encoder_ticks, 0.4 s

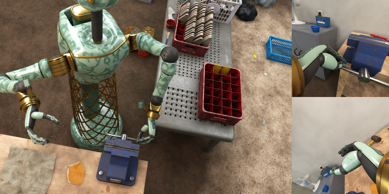R joints 133 106 88 132 -116 -48 133, 396 -320 356, 80 60 8, 61 -79 -12, 53, tips 13 6 105, 18 72 106, 3 73 105. L joints 122 12 20 106 -38 31 54, 470 3 60, 4 -77 -64, -100 -5 0, 0, tips 12 -39 103, 19 -39 105, 4 -44 107. Torso joints 683. Camera 769 -315 1171, -37 35 -86, 49 86 14
3564,3255,3051,3545,731,1507,3565,53,13,6,105,18,72,106,3,73,105,3439,2180,2281,3257,1615,2400,2666,0,12,-39,103,19,-39,105,4,-44,107,683

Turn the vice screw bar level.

3525,3333,2849,3374,1211,1795,2898,44,13,11,105,18,69,106,3,69,105,3499,2353,2248,3326,1454,2358,2662,0,14,-45,101,17,-35,103,3,-38,103,683
